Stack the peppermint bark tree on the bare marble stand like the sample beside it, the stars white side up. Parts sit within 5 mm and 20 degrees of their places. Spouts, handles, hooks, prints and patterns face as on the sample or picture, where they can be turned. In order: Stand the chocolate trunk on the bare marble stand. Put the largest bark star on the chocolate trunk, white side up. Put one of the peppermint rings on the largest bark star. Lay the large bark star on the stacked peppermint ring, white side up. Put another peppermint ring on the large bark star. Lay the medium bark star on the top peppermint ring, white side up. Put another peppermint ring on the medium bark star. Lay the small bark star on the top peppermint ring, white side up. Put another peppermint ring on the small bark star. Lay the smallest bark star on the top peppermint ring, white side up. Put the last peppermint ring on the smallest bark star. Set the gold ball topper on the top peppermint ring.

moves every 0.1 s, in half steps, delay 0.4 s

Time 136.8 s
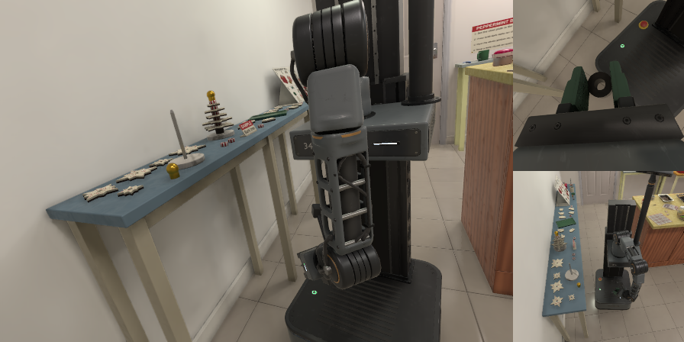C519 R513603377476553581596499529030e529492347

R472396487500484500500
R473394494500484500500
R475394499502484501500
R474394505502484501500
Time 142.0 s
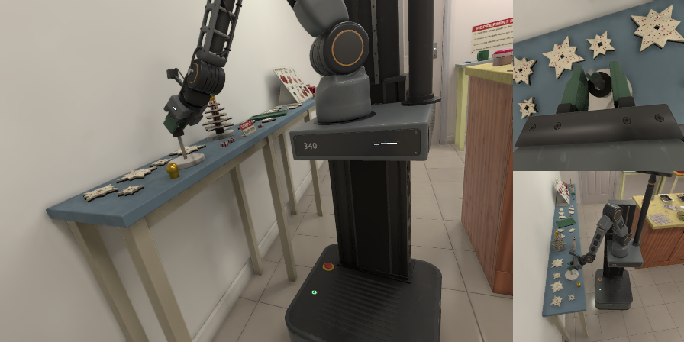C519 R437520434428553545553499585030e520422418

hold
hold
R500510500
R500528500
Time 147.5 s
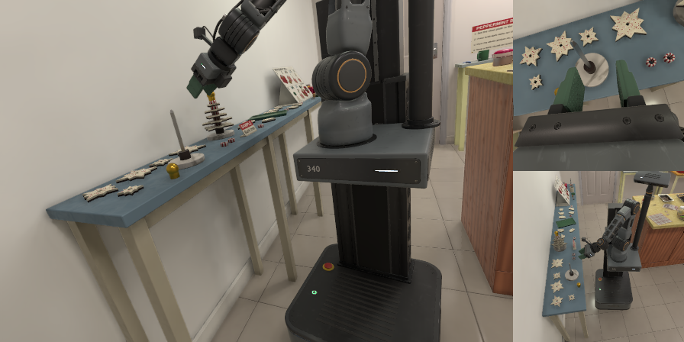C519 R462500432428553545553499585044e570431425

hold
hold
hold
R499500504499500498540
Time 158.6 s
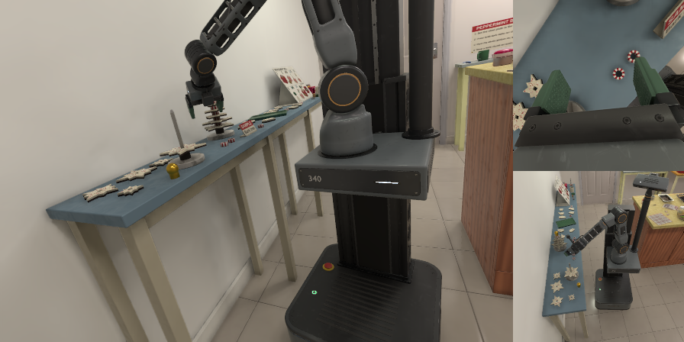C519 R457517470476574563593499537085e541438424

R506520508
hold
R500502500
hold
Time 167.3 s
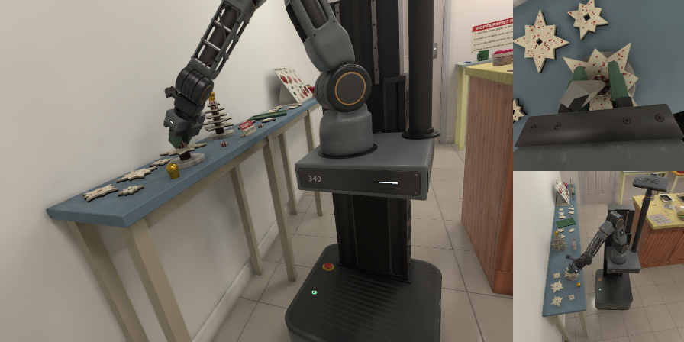C519 R437531435445572543561499579031e529441419

R492410498499502498500
R476408503497502495500
R453428509495502494500
R432454511495502494500
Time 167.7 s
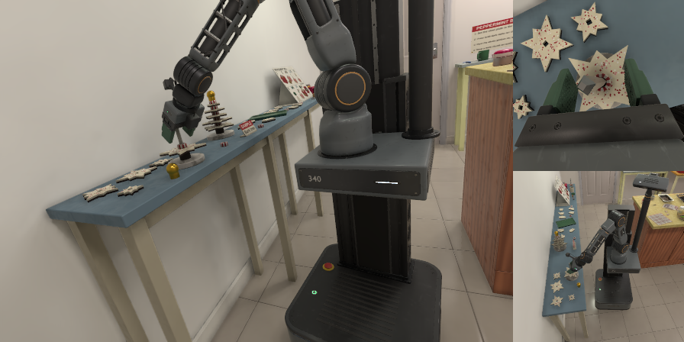C519 R438524434445572543561499579067e533440420

R415490499495504494500
R412520482493504494500
R420546461494504492500
R432562450492504491500
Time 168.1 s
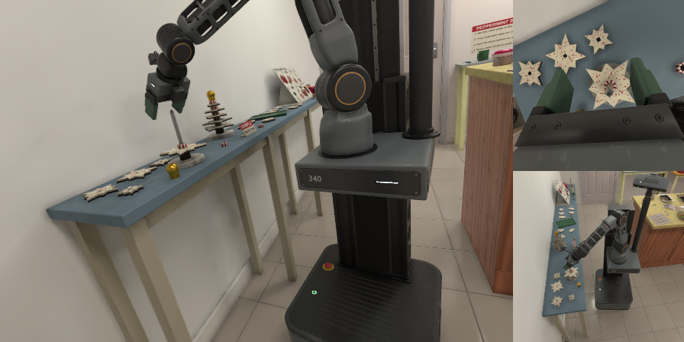C519 R431507435448574542563499578076e537439420

R447576448492504491500
R459586454490504491500
R473592471492504491500
R483588488493504494500
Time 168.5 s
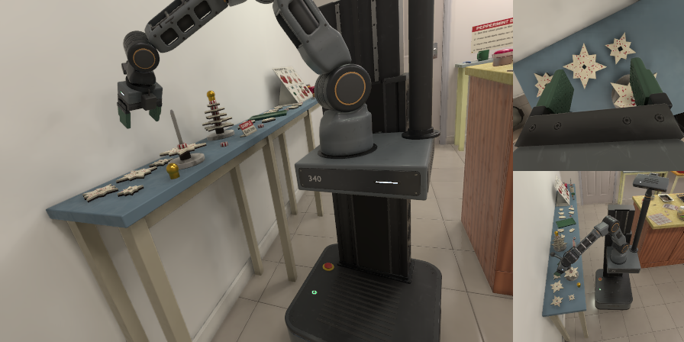C519 R414512430454579540565499576076e519445419

R492564498497502497500
R498538501
R500516500
hold
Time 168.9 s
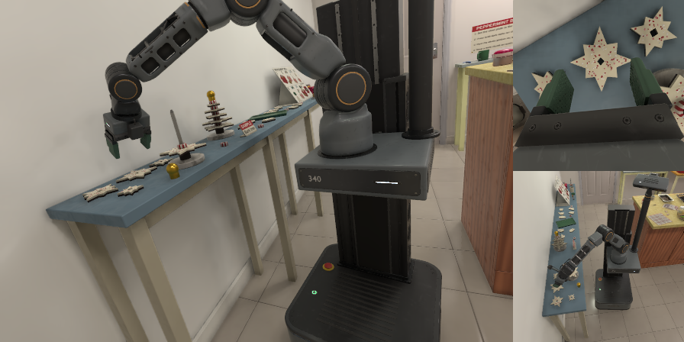C519 R406530423461584537567499574076e504455415

hold
hold
R500510500
R500524500
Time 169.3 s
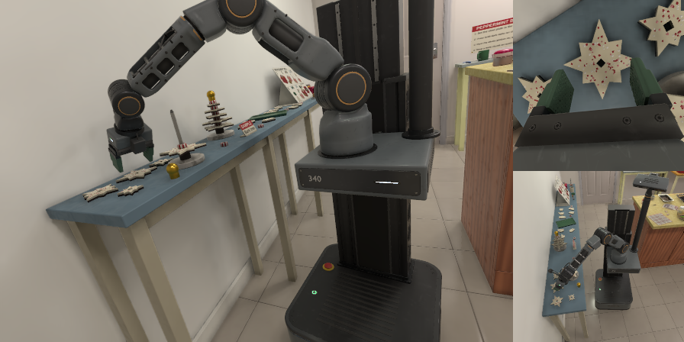C519 R405538423462585536568499573076e500459415

R500530500
R500530500
R500524500
R500518500
hold
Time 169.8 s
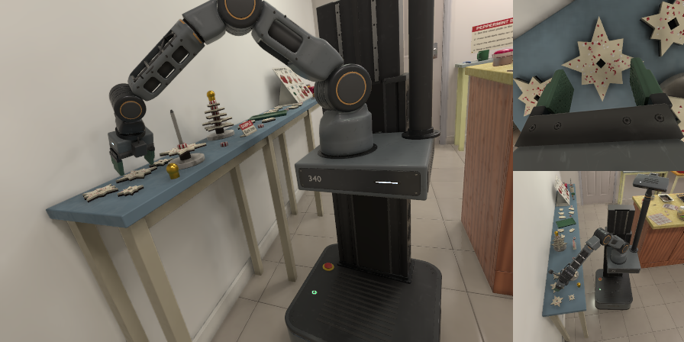C519 R405540423462585536568499574076e499460414

hold
R500500500
hold
R500500500500500500484
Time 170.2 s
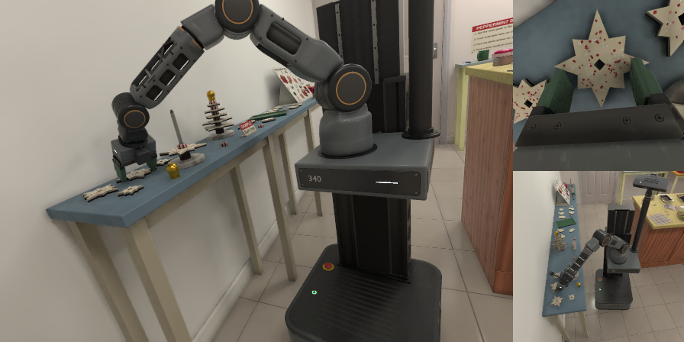C519 R405545423462585536568499573076e498462414

hold
hold
hold
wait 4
R500490500
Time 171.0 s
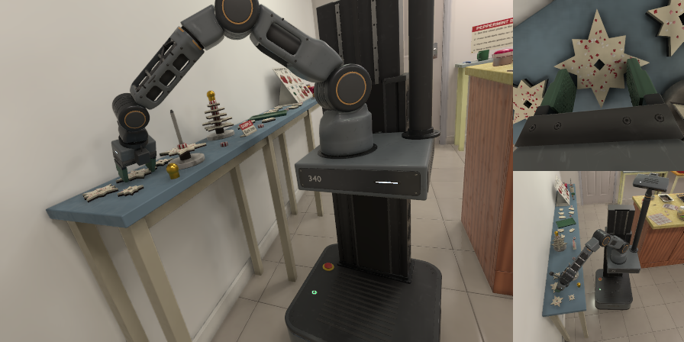C519 R405545423462585536568499574063e498462414

R500474500499500504500
R500444500497500510500
R503416503498500512500
R509394505500498515500
R515388507500496515500
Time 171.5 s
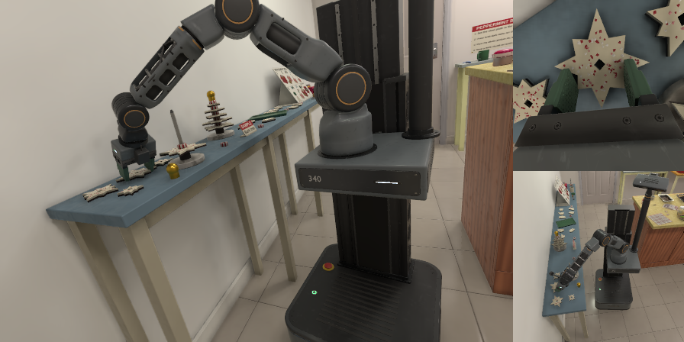C519 R405545423462585536568499574061e498461414

R524388511498494512500
R533392516499492510500
R551400519503488505500
R566414522504484499500
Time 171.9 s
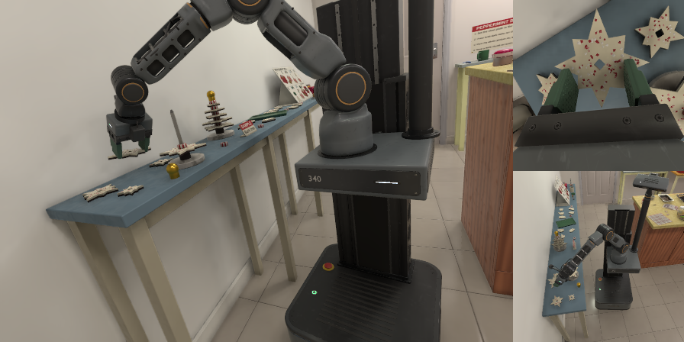C519 R406526423453581535567507574061e505454415

R583440521504480493500
R599466519504478487500
R604496515503482482500
R597518511503486482500
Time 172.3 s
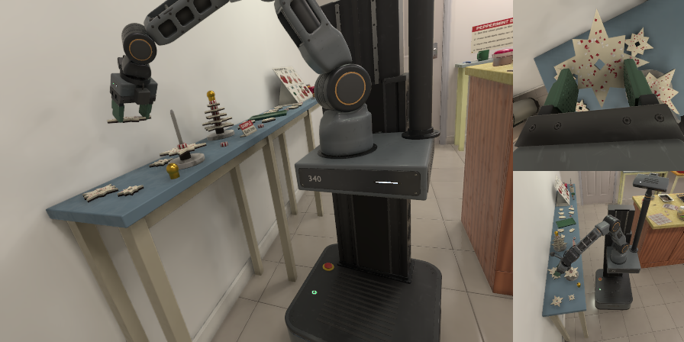C519 R415504427446578531560510579061e521444418

R565526507503492484500
R534522506501498490500
R510514503
hold
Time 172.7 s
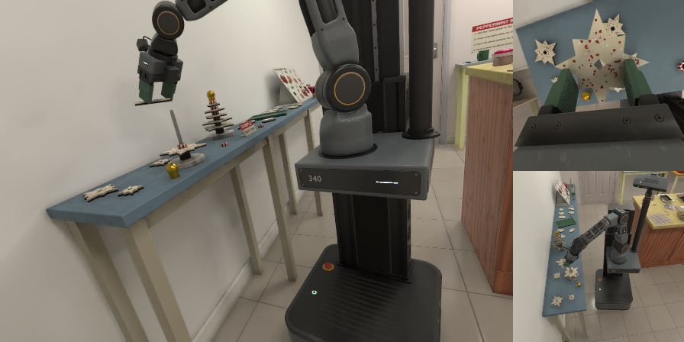C519 R435499430450582526549503587061e540438421

hold
hold
hold
R501504498
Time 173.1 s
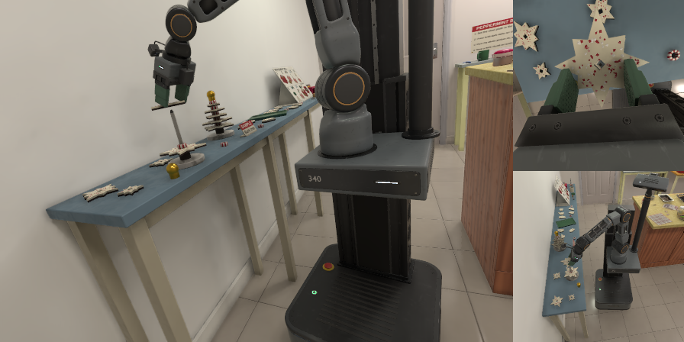C519 R441502431454585525548500588061e546437421

R501508498
R501512498
R502514501
R500516500
R500518500
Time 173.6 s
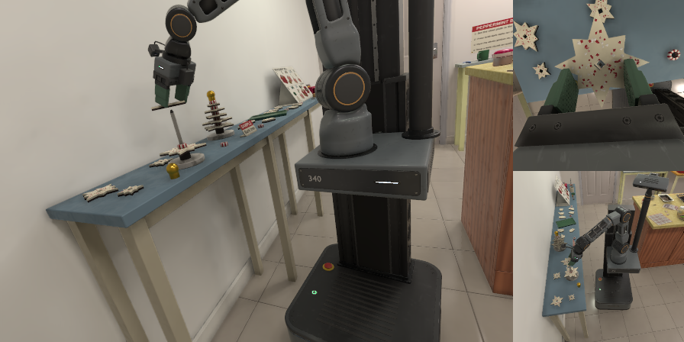C519 R442503431454585525548500588061e546437421

R500528500
R500540500500502500500
R500554500
R500562500
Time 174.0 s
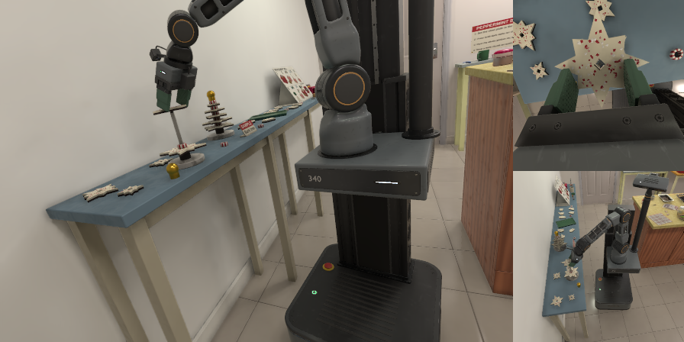C519 R442506431454585525548500588061e545437421

R502562501
R502556501
R500544500
R500534500
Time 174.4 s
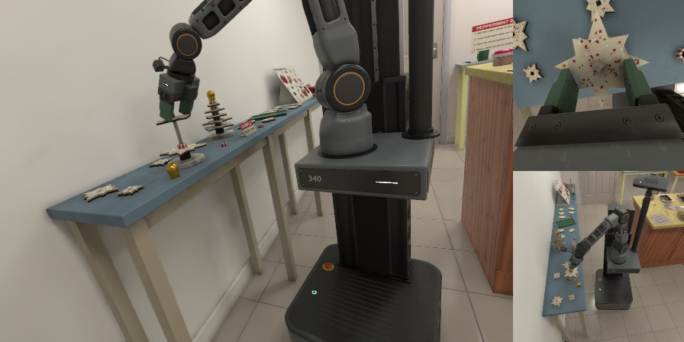C519 R442512431454585526548500587061e542438421

R500524500
R502514499
hold
R500500500
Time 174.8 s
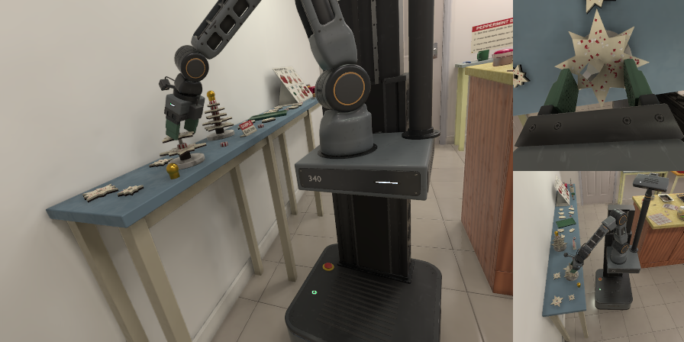C519 R442526431454585526549500587061e537439421

hold
hold
R500500500500500500513
hold
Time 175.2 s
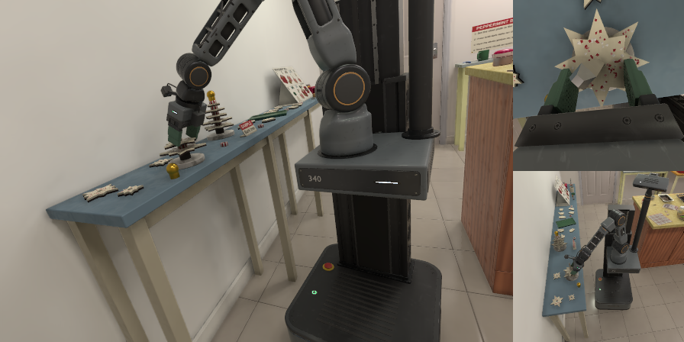C519 R442530431454585526548500587061e535439421

hold
hold
hold
hold
hold
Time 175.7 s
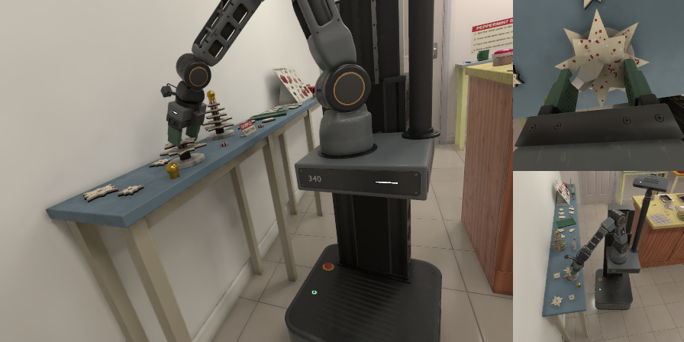C519 R442530431454585526549500587062e535439421

R505492497501498502500
R511480497501498504500
R525456499501498511500
R539436508501498517500
R553438533504500520500
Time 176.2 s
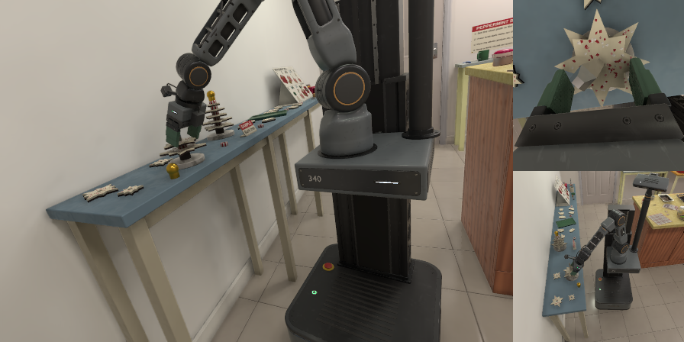C519 R442530431454585526548500587074e535439421

R559454560506502521500
R559476581509504517500
R556492592511508514500
R550506599510510509500
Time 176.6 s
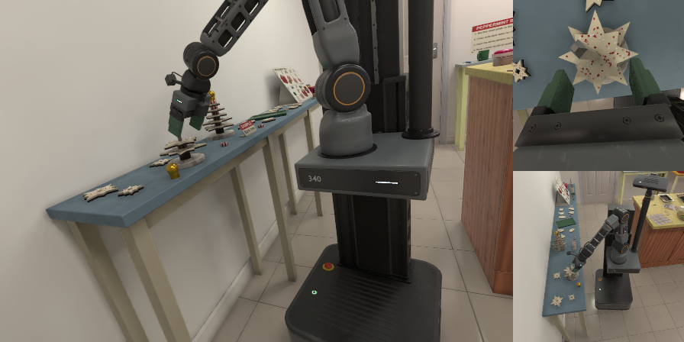C519 R447521431447581526547502588074e546437421

R545512601511510505500
R545516601510510503500
R543520601508508500500
R542520603506506500500
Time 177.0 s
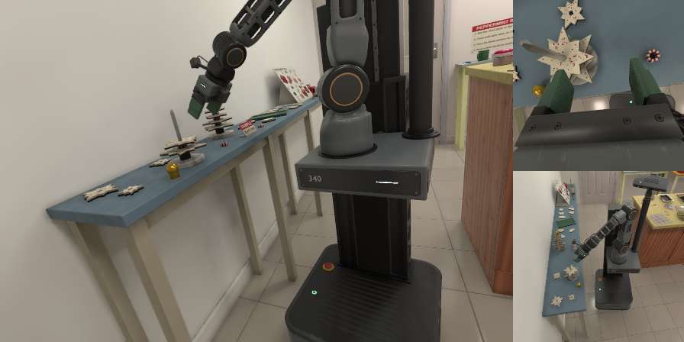C519 R459515446438572532549504587074e563437421

R538518601504504499500
R531514585
R524508566
R523506555499500498500
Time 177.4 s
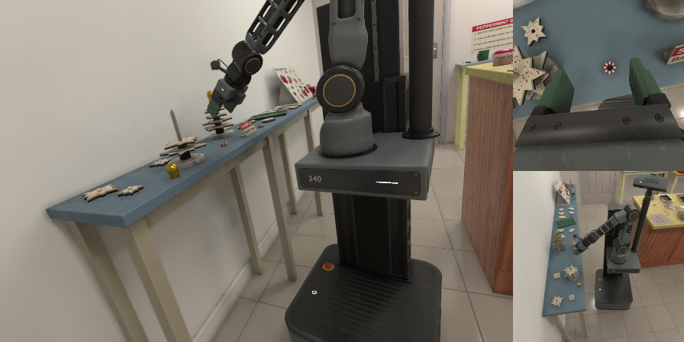C519 R469518467438568540554500584074e564437418

R524506559
R529506578499498498500
R536506595499494498500
R543502601497492497500
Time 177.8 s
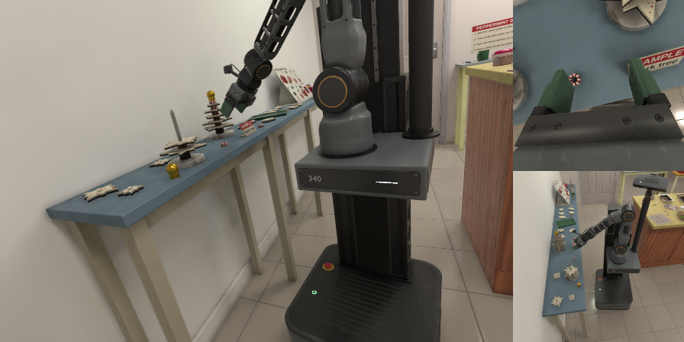C519 R476521484439567542555499583074e558437419

R545500599497494495500
R545498599499496496500
R541502598499498496500
R539510593497502495500
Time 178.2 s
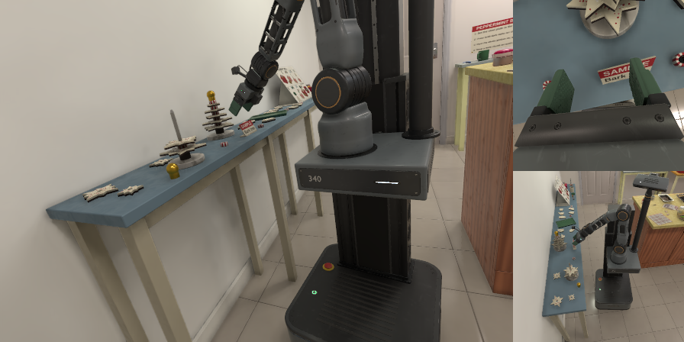C519 R481523497439568540554499584074e552437426

R535518579497506497500
R522518551498506499500
R510514524500504500500
R502506507
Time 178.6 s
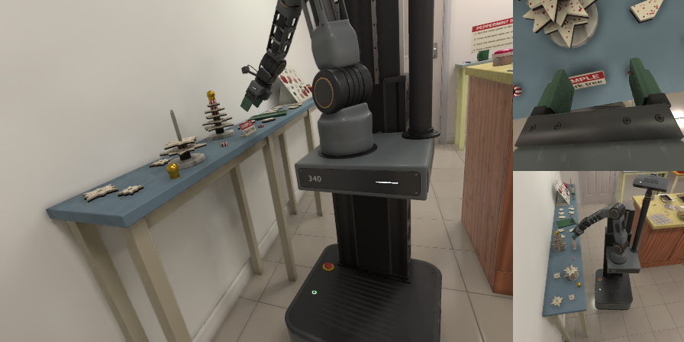C519 R490523518439571536550500587074e548439439

hold
hold
hold
R500500500
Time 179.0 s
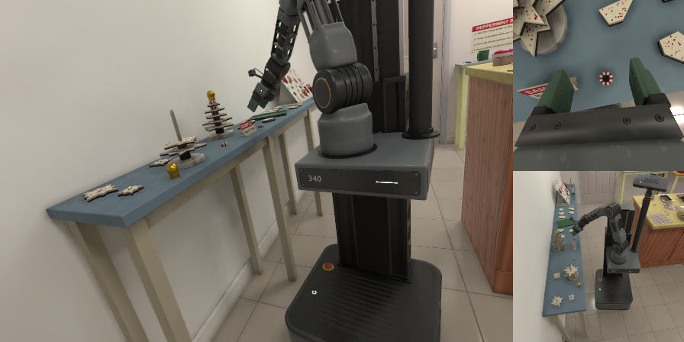C519 R497526532441573536552501585074e546442448

R500500500500500500467
R497510503
R494524505
R494536507
R496542505
R497544503
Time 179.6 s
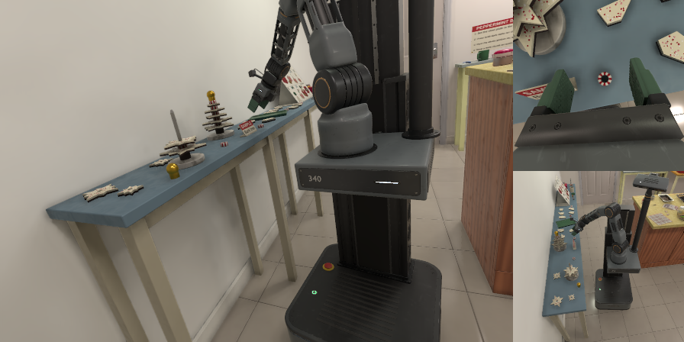C519 R497526533441572536553500585074e546442448

R498546501
R498540501
R500536500
R500528500
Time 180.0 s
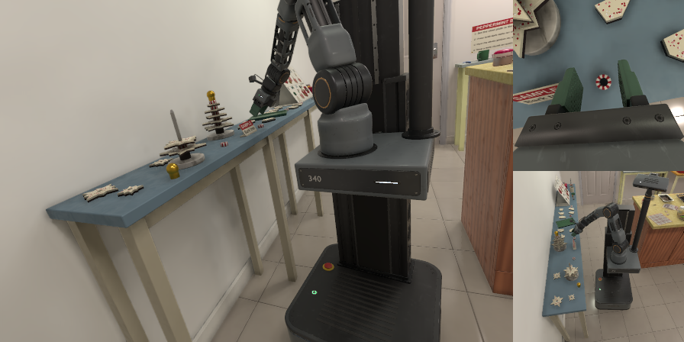C519 R496533534441573536553500585044e545444453

R500520500
R500510500
hold
hold
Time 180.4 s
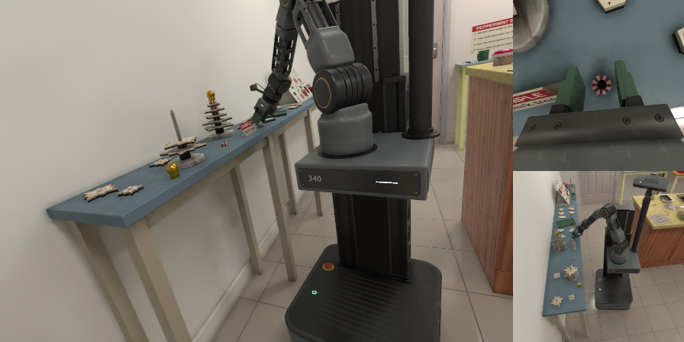C519 R495542534441572536553500585041e543446458

R500500500500500500483
hold
hold
hold
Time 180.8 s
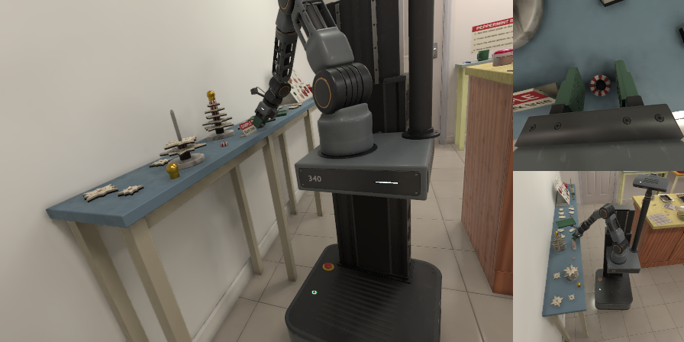C519 R495544534441573536553500585041e542447460

hold
hold
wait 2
R500490500
R500478500504500501500
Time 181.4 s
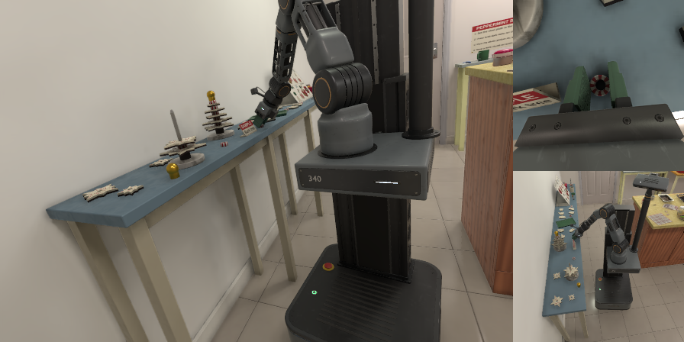C519 R495545534441573536553500585025e542447460

R499450502510500503500
R498424501515500505500
R494402498519500506500
R491396495519498508500
R482396484514494508500
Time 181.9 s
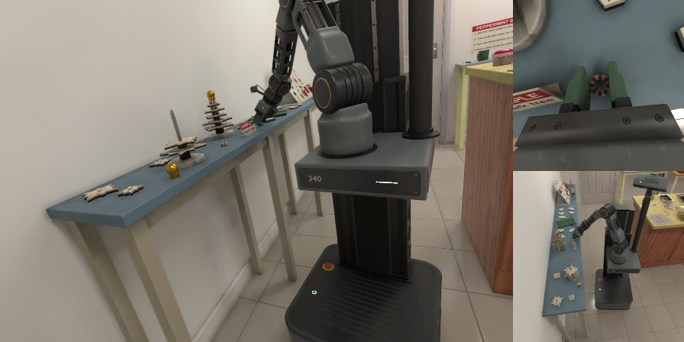C519 R495541534441572537553499585025e543447459

R474404469510490507500
R462420447505488506500
R453442427499484502500
R446462415496480501500
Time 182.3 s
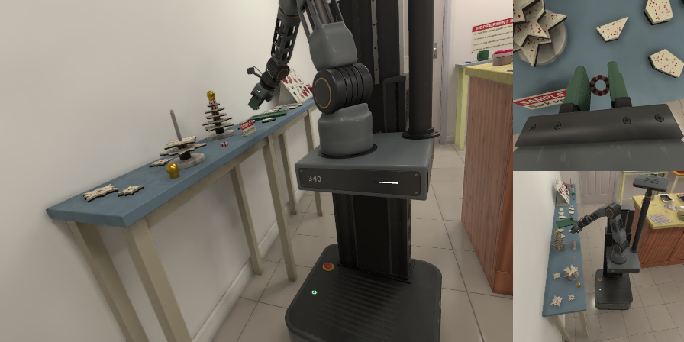C519 R494524534438564545553491585025e546441447

R444476408492478498500
R445486404490476497500
R445488404492476498500
R448492403493476496500
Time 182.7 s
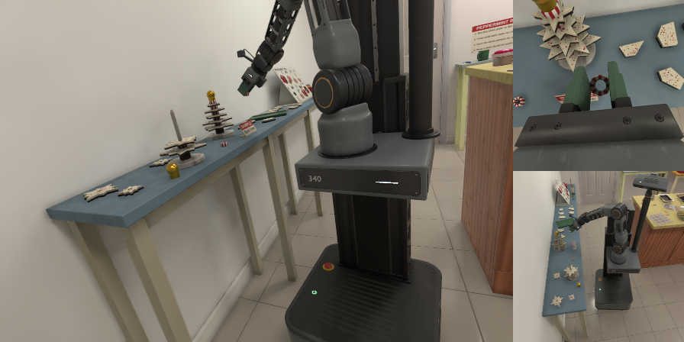C519 R485506522431560541544490589025e550438434

R447494400493474494500
R448494403495474494500
R448494401495474496500
R448496401495472496500
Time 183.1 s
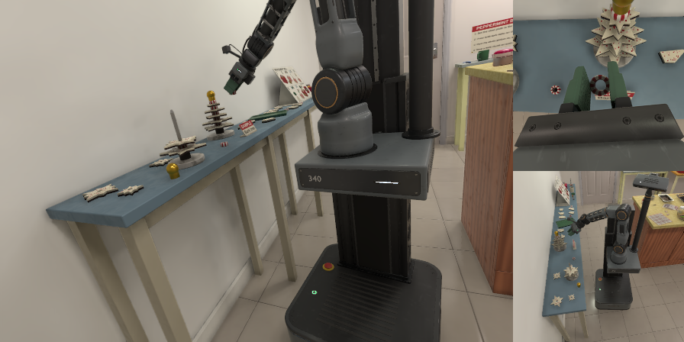C519 R475503504427563527530494595025e553437425

R448494403497472497500
R448494403497472495500
R450494401499472496500
R448494401499470498500
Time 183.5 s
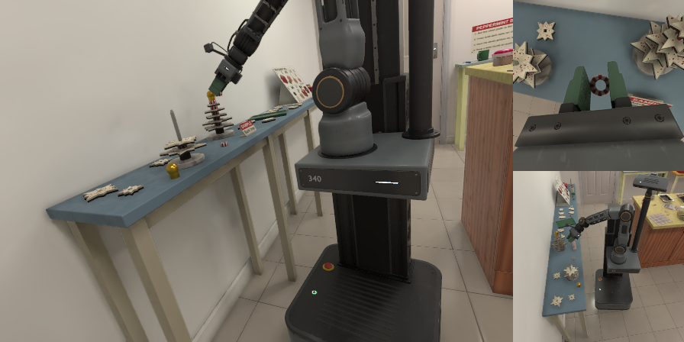C519 R463501481426567510510497599025e555437421

R448494403499470498500
R448494403499472498500
R447496405499474498500
R449500412499476498500
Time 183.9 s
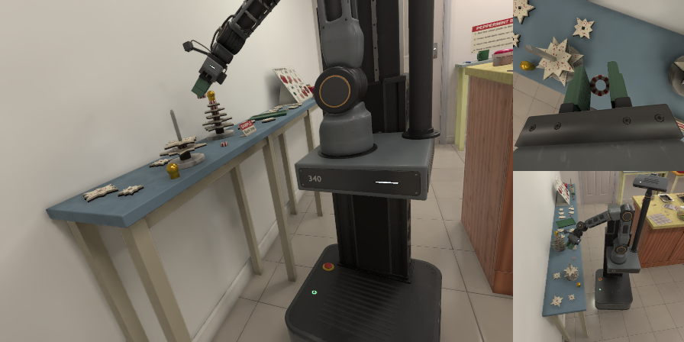C519 R452500460428569494490498599025e556437421

R454508423499478496500
R471512451499486496500
R487514479499494498500
R497510495498498499500
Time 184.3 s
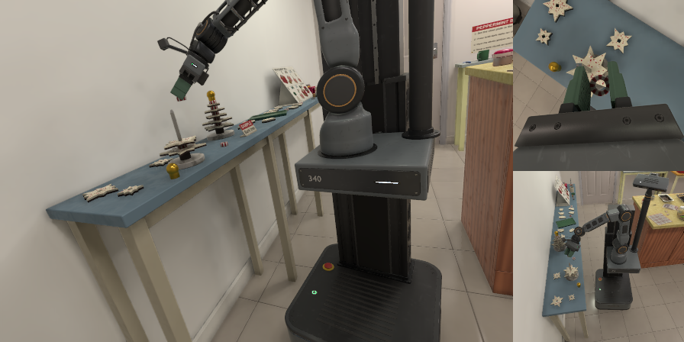C519 R441499440432571480471499596025e551437423

hold
hold
hold
hold
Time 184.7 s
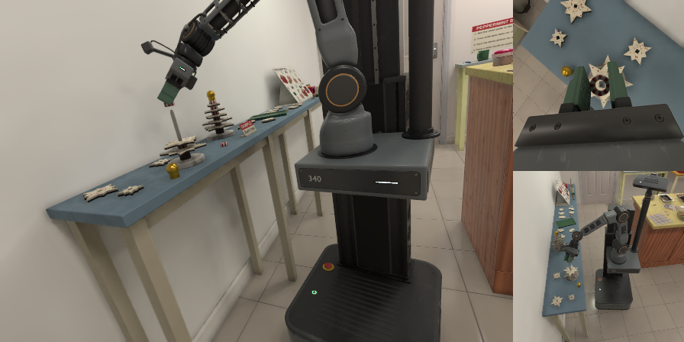C519 R436502432436573474463500593025e545437424

R500504500
R502508501
R502512501
R500516500
R500518500
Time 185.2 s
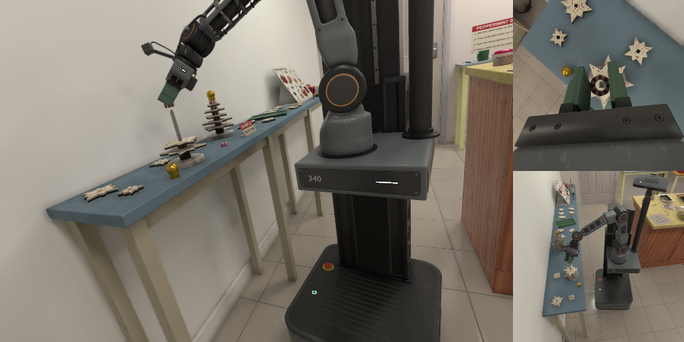C519 R436502432436573474463500593025e545437424

R500522500
R500528500
R500540500
R500554500
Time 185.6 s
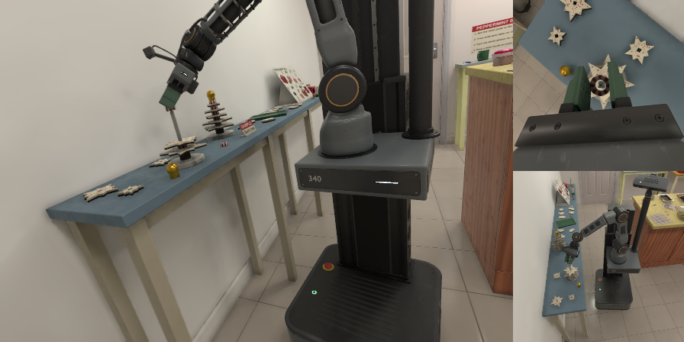C519 R436505432436573474463500593025e544437425

R500560500
R500556500
R500546500
R502538501
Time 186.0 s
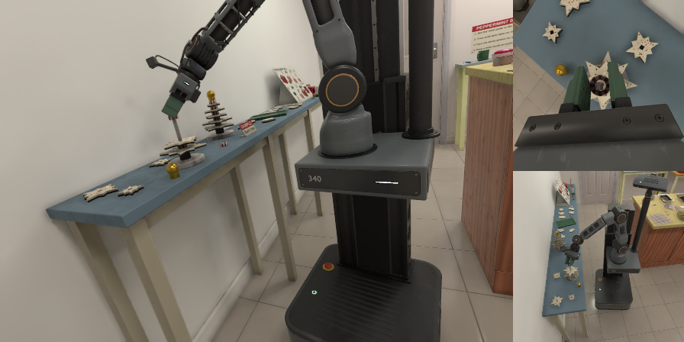C519 R436512432436573474463500593025e542438425

R500526500
R500518500
R500510500
hold
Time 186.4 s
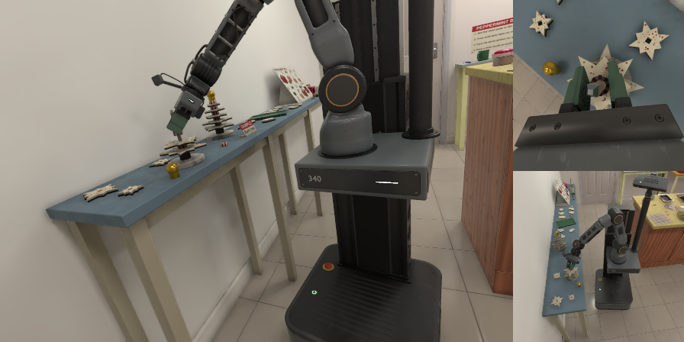C519 R436523432436573474462500593025e536439427

hold
R500498500500500500540
R500498500500500500540
R500496500500500500540
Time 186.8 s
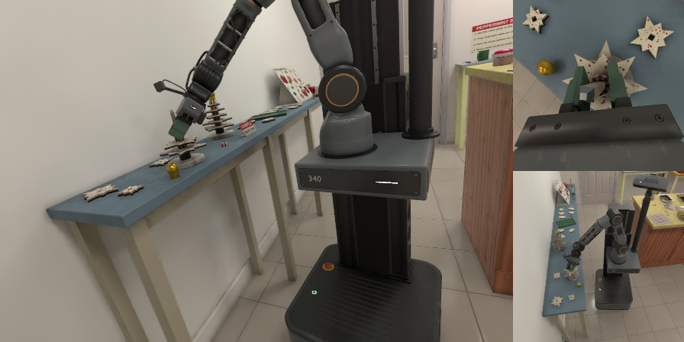C519 R436526432436573474463500593025e534440427

R500496500500500500540
R500490500500500500540
R499478498500498500540
R488452490500496500536
R474432482500494500500
R455424468500490500500
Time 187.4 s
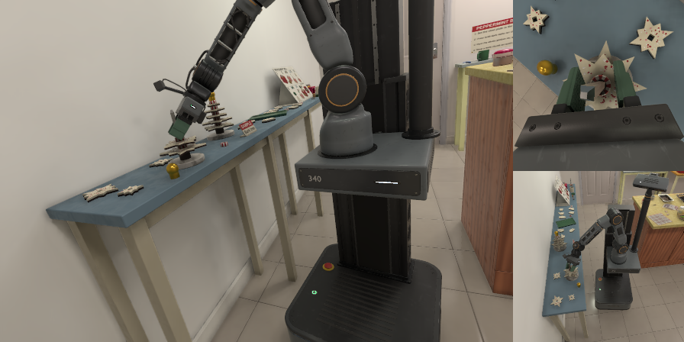C519 R436526432436573474463500593042e534439427

R439430452501486498500
R429452439501482498500
R423476429500480500500
R422508426500478500500
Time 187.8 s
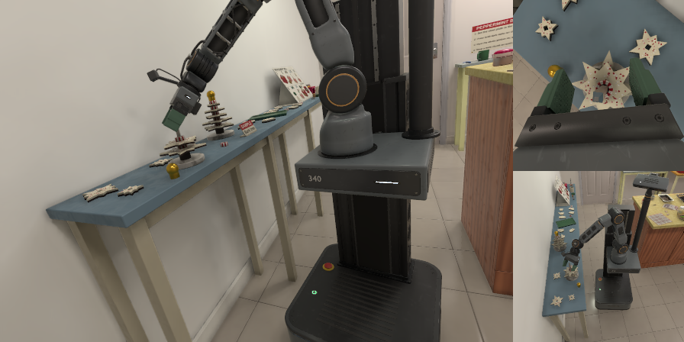C519 R435519431437572473461500592074e537439426

R423532429500478500500
R425552436498482499500
R428562443498484501500
R432572450499488502500
